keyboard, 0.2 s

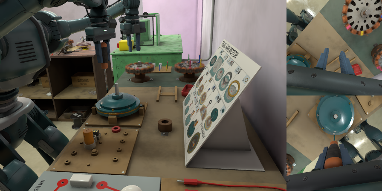R -163 182 884, 0 100 0, -58 0 -81, 29. L -53 189 1114, 0 100 0, 89 0 46, 30. Base. Camera 386, -2 36 93, 100 5 0

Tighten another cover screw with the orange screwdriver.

R> q22 x29
